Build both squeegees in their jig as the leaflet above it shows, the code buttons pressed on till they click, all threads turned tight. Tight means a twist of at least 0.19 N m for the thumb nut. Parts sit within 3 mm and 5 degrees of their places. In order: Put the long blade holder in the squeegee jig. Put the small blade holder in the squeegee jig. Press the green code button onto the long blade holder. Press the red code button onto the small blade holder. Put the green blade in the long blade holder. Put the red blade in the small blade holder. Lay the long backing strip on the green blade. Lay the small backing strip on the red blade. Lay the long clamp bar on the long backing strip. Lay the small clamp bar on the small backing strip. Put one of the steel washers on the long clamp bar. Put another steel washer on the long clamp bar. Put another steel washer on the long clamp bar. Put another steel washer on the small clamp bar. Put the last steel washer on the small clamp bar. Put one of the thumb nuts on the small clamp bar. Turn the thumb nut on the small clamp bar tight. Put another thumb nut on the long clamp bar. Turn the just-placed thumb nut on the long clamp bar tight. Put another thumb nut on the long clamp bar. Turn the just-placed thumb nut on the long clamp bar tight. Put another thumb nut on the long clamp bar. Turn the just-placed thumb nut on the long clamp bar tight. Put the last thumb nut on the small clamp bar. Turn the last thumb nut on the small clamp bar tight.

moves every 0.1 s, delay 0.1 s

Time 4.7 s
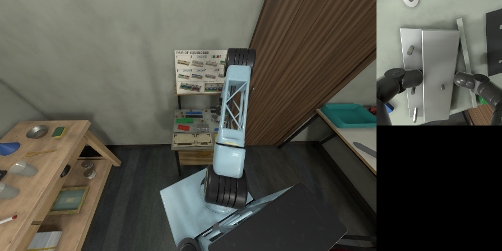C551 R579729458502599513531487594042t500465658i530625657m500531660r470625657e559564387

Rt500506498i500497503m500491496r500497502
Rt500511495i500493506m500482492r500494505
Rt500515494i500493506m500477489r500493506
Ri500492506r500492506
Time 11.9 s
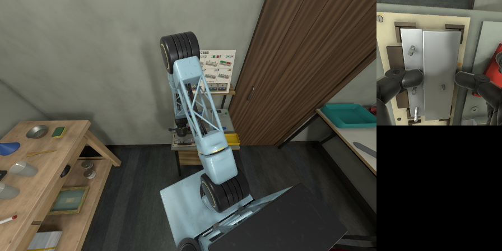C551 R492728402499599514498486599047t500464658i530596676m500534661r470595676e498547368

Rt500499500i500514492m500500499r500514492
Ri500520488r500517490
Rt500501500i500520487r500516490
Ri500515489m500499500r500516489
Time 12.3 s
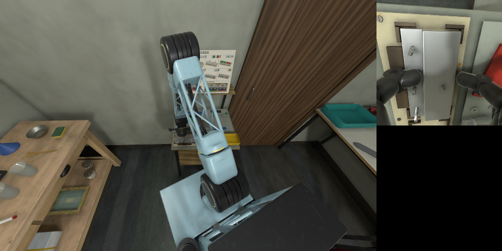C551 R492728402499599514498486599049t500462658i530611668m500535660r470608669e498547368

Ri500510492r500513490
Ri500507494r500510492
R500498500
R500487499i500502498r500505496
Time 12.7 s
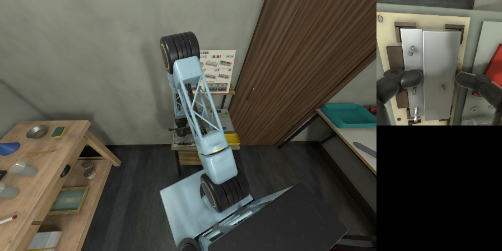C551 R492728402499599514498486599048t500463658i530623658m500535660r470621660e498547368

R503476500
R515471508r500502498
R530476518499500499500
R544487529
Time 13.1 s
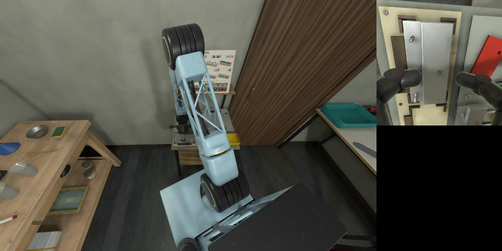C551 R494720404499599514498486599048t500463658i530624657m500535660r470625657e501541364

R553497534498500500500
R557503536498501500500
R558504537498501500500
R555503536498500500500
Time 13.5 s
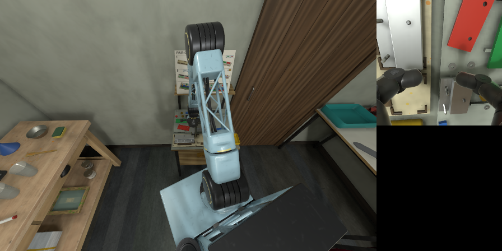C551 R517718418500599511498489599048t500463658i530624657m500535660r470624657e517540369

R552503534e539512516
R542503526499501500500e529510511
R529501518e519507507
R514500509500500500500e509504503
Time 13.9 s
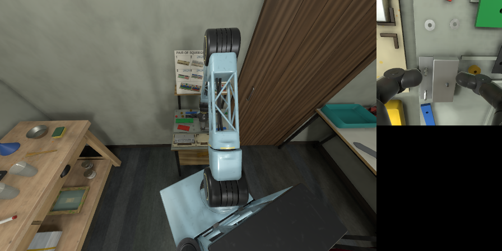C551 R536719430500600508499492600048t500463658i530624657m500535660r470624657e533545375

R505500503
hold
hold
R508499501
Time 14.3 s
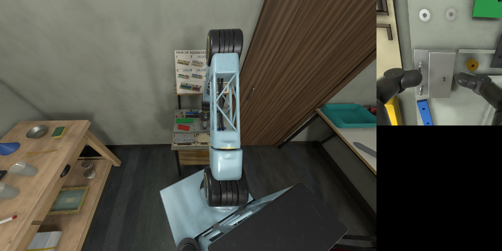C551 R539719432500600509498491600048t500463658i530624657m500535660r470624657e536546376

R516500503
R520500504
R517500503
R510499502
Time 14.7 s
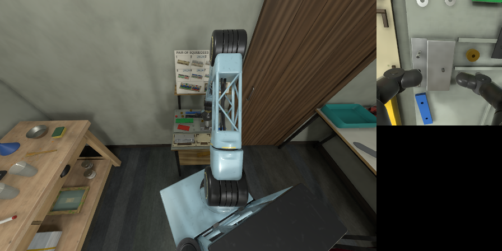C551 R544719433500600509498491600048t500463658i530624657m500535660r470624657e539546376

hold
R500500500
hold
R500502500
